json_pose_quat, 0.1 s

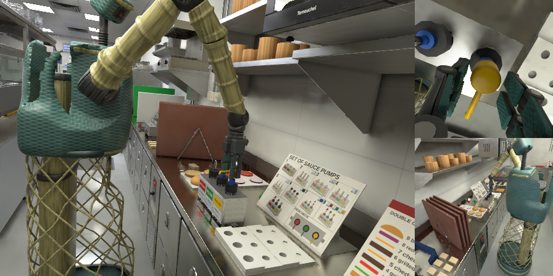R 615 -387 208, 0 1 -100, 25 -97 -1, 50. Base. Camera 241 -1396 544, 24 95 -19, 97 -23 11
{"arm": {"position": [0.615, -0.387, 0.208], "rotation": [0.006, -0.992, -0.128, 0.001], "gripper": 0.050}, "base": [0.000, 0.000, 0.000]}

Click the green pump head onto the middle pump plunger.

{"arm": {"position": [0.616, -0.386, 0.216], "rotation": [0.006, -0.992, -0.124, 0.001]}}
